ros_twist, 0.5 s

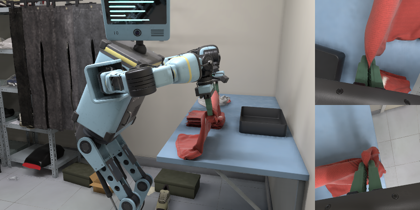R 511 -235 1030, 20 0 -98, 1 -100 1, 6. L 504 74 1035, 20 -17 -96, -98 -4 -20, 3. Base. Camera 646 -1427 1361, -29 93 -25, 96 29 0

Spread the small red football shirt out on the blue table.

right_twist: {linear: {x: 0.064, y: -0.001, z: -0.065}, angular: {x: -0.01, y: 0.12, z: 0.00}}
right_gripper: {position: 0.004}
left_twist: {linear: {x: 0.067, y: 0.001, z: -0.067}, angular: {x: 0.01, y: 0.11, z: -0.02}}
left_gripper: {position: 0.003}
cmd_vel: {linear: {x: 0.000, y: 0.000}, angular: {z: 0.000}}
